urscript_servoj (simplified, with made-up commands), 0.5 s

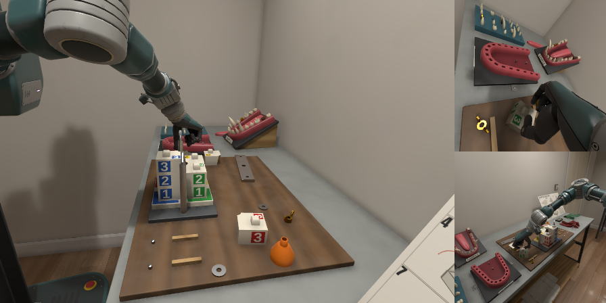R joints 102 41 -120 113 60 -37 49, 518 -33 883, 0 0 -100, 77 64 0, 14, tips 17 27 106, 17 68 107, 7 44 74, -9 40 66, -21 39 60. Torso joints 661. Camera 378 -785 1151, 34 88 -34, 94 -35 5
servoj([1.7783, 0.7234, -2.0888, 1.9747, 1.0514, -0.6496, 0.8470])
rq_move(217)
set_thumb([0.017, 0.027, 0.106])
set_index([0.017, 0.068, 0.107])
set_middle([0.007, 0.044, 0.074])
set_ring([-0.009, 0.040, 0.066])
set_little([-0.021, 0.039, 0.060])
set_torso([0.661])

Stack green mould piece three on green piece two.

servoj([1.7293, 0.7205, -2.0862, 1.9616, 0.9917, -0.6408, 0.8712])
rq_move(240)
set_thumb([0.017, 0.032, 0.106])
set_index([0.018, 0.059, 0.108])
set_ring([-0.010, 0.040, 0.066])
set_little([-0.021, 0.039, 0.059])
